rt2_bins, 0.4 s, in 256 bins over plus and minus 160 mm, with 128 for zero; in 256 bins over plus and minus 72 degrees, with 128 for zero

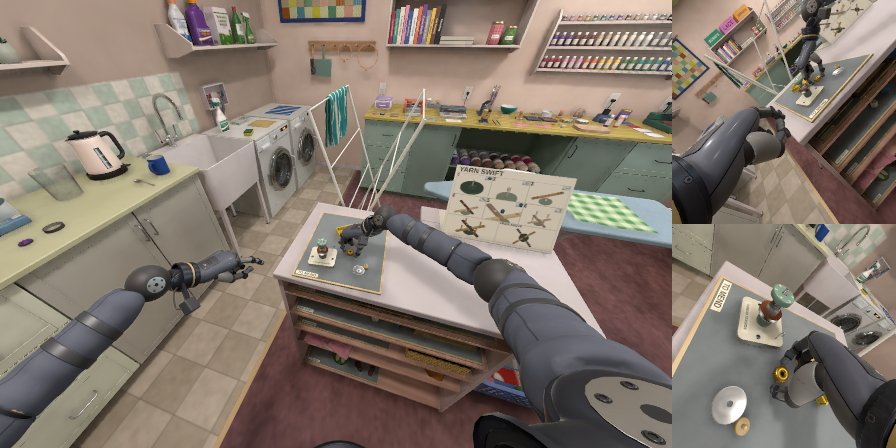R 655 -240 25, 0 1 -100, 79 62 0, 21, tips 15 22 124, 16 71 126, 7 44 66, -10 42 58, -22 41 53. L 585 113 99, 20 -29 -94, -54 77 -35, 0, tips 33 -78 95, 29 -109 121, 6 -40 64, -9 -37 59, -22 -37 54. Base. Head -17 40. Camera 131 -25 629, 73 -23 -64, -29 -96 0

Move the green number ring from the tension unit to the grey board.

0 128 128 133 128 128 128 177 127 123 128 127 132 128 127 128 131 128 128 131 129 127 130 128 128 128 128 128 128 255 128 128 128 128 128 128 128 128 128 128 128 128 128 128 128 128 128 128 128 128
